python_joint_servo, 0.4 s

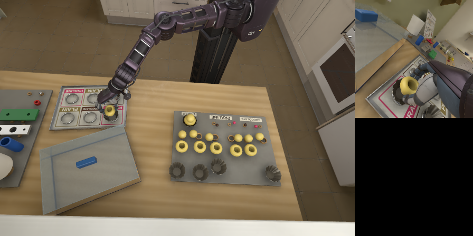R joints 92 105 -112 50 -111 46 -112, 143 -809 72, 12 -8 -99, -24 -97 5, 42, tips 13 11 104, 20 65 105, 6 65 105, -9 36 48, -18 35 44. Torso joints 649. Base. Camera 628 -788 770, -39 29 -87, 48 87 7
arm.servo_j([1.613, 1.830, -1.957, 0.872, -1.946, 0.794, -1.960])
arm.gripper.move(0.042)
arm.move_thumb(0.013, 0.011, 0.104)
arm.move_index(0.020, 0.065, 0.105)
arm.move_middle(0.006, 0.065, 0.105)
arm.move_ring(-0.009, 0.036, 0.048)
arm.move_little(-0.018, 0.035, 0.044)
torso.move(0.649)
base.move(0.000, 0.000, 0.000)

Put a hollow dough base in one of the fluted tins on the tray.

arm.servo_j([1.623, 1.797, -2.079, 0.829, -1.877, 0.718, -1.939])
arm.gripper.move(0.027)
arm.move_thumb(0.013, 0.017, 0.104)
arm.move_index(0.020, 0.062, 0.104)
arm.move_middle(0.005, 0.061, 0.104)
